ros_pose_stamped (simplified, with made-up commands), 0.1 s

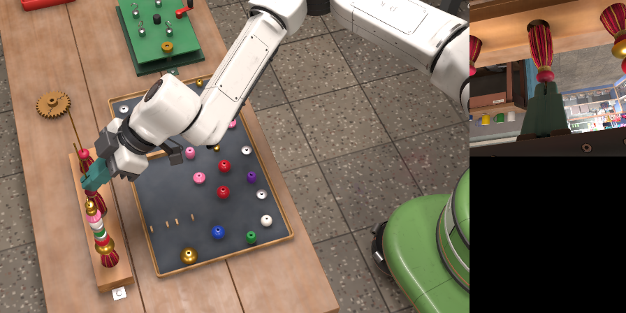R 943 -283 136, 70 -12 -70, 16 99 0, 2. Base. Camera 996 369 1095, -26 -50 -83, -89 46 0
pose: {position: {x: 0.9432, y: -0.2833, z: 0.1361}, orientation: {x: 0.075, y: 0.920, z: -0.032, w: 0.383}}
gripper: {position: 0.0017}
base: {forward: 0.0000, left: 0.0000, turn_left: 0.000}

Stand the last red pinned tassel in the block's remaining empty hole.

pose: {position: {x: 0.9429, y: -0.2842, z: 0.1337}, orientation: {x: 0.076, y: 0.920, z: -0.032, w: 0.383}}
gripper: {position: 0.0000}
base: {forward: -0.0001, left: 0.0000, turn_left: 0.000}
